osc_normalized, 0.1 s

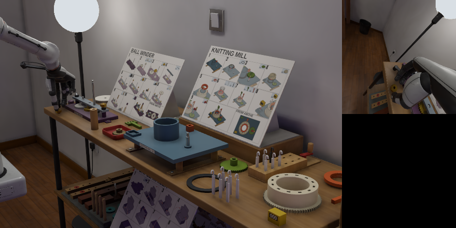R 483 288 40, 0 -1 -100, 65 76 -1, 37, tips 21 37 176, 34 96 178, 9 96 178, -14 57 94, -30 56 84. Base. Camera -296 -1737 638, 54 79 -30, 82 -57 -2

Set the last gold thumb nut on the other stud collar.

[-0.004, 0.003, -0.027, 0.000, 0.000, 0.000, 0.48, 0.000, 0.000, 0.000, 0.000, 0.000, 0.000, 0.000, 0.000, 0.000, 0.000, 0.000, 0.000, 0.000, 0.000, 0.000, 0.000, 0.000, 0.000]
